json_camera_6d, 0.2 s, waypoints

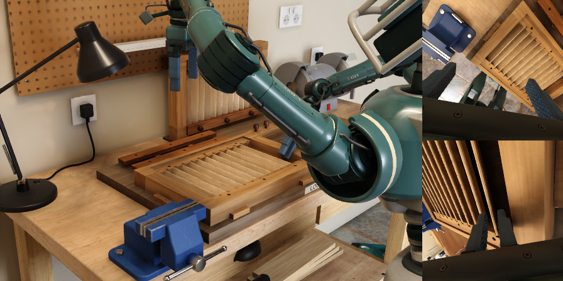R 209 34 1432, -48 87 -15, 54 42 73, 17. L -59 -137 1124, -2 93 36, 28 -34 90, 110. Base. Camera 621, 2 -93 -36
{"right": {"position": [0.209, 0.034, 1.432], "rotation": [-0.695, -0.270, 0.667, 0.539, 0.419, 0.731], "gripper": 0.017}, "left": {"position": [-0.059, -0.137, 1.124], "rotation": [-0.959, -0.122, 0.257, 0.283, -0.336, 0.898], "gripper": 0.110}, "base": [0.000, 0.000, 0.000]}

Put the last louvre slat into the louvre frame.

{"right": {"position": [0.274, -0.004, 1.475], "rotation": [-0.694, -0.266, 0.669, 0.596, 0.310, 0.741], "gripper": 0.017}, "left": {"position": [-0.059, -0.137, 1.124], "rotation": [-0.958, -0.117, 0.263, 0.287, -0.338, 0.896], "gripper": 0.110}, "base": [0.000, 0.001, 0.000]}
